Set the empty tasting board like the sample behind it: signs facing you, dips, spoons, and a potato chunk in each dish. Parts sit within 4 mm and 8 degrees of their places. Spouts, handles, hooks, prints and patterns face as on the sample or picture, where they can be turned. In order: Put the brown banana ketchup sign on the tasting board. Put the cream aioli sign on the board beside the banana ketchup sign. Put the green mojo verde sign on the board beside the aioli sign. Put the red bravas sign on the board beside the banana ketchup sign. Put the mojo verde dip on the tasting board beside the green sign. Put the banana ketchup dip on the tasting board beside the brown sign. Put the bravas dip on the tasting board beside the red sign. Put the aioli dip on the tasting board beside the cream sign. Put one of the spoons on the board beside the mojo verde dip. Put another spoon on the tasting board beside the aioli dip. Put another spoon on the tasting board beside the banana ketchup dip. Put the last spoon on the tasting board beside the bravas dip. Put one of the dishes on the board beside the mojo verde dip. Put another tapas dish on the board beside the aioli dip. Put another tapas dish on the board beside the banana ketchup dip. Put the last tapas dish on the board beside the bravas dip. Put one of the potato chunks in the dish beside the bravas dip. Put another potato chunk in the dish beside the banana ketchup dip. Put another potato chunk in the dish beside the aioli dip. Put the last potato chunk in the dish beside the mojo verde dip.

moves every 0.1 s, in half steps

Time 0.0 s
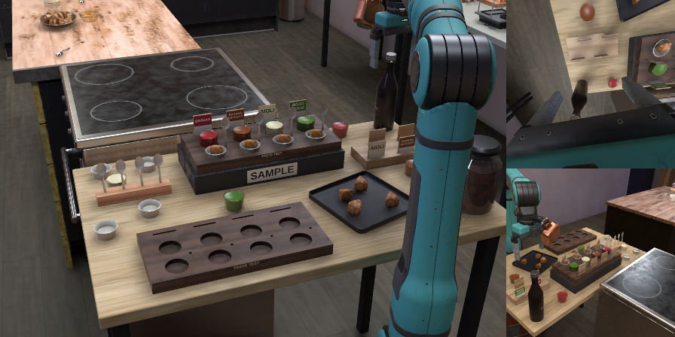C530 R589636618500600500409500458110

R499498497
R493498490
R486496483
R469492462
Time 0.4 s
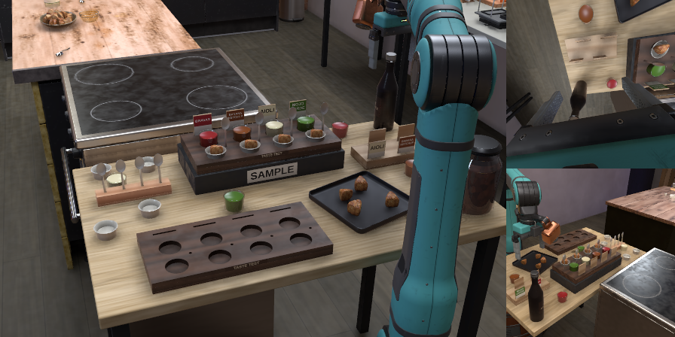C530 R587636616500600500409500458110

R450490442
R431488420500498500500
R421488409500496500500
R418488402500494500500
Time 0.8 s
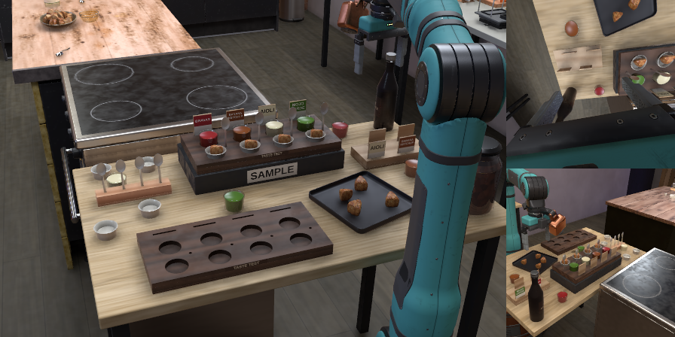C530 R575635602500600500410500457110

R415488400
R413490400500494500500
R413490401
R415488401499494502500
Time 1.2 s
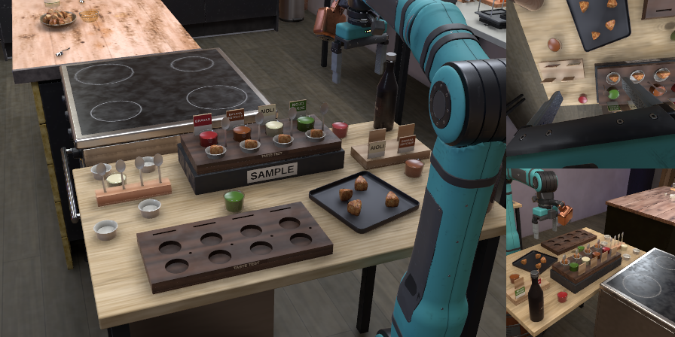C530 R559633584501600500411501454110

R416488401499494502500
R417488400499494502500
R415488402499494502500
R415488401499494502500
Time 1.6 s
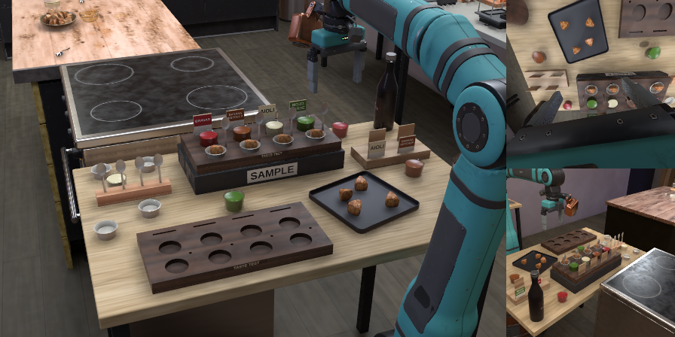C530 R544631567501600500413501450110

R414488401499494502500
R415488400499494502500
R415490401499494502500
R414488402499494502500
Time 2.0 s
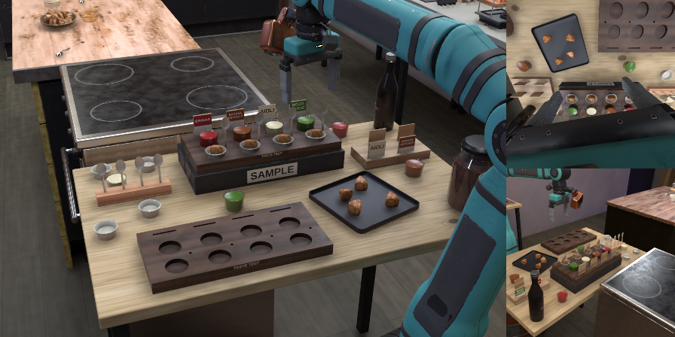C530 R528630549501600500415501447110

R416490401499494502500
R414488401499494502500
R415488400499494502500
R414488402499494502500
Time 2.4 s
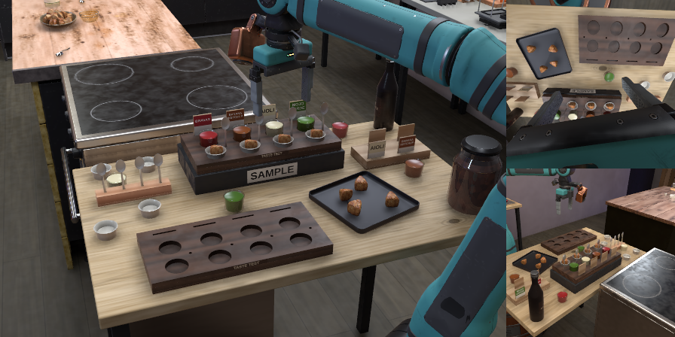C530 R513628531501600501417501444110

R415490401499494502500
R414490399
R414490400499496502500
R417490403499496502500
